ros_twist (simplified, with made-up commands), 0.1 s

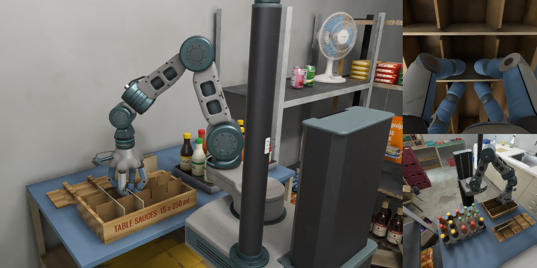R 432 212 86, 3 -2 -100, 72 -69 3, 26, tips 0 -22 158, 22 0 157, 0 22 158, -23 0 158. Base. Camera -469 641 613, 73 -60 -32, -63 -78 1

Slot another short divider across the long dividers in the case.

twist: {linear: {x: 0.001, y: 0.002, z: 0.072}, angular: {x: 0.00, y: 0.00, z: 0.00}}
gripper: {position: 0.026}
thumb: {thumb_x: 0.000, thumb_y: 0.000, thumb_z: 0.000}
index: {index_x: 0.000, index_y: 0.000, index_z: 0.000}
middle: {middle_x: 0.000, middle_y: 0.000, middle_z: 0.000}
ring: {ring_x: 0.000, ring_y: 0.000, ring_z: 0.000}
cmd_vel: {linear: {x: 0.000, y: 0.000}, angular: {z: 0.00}}
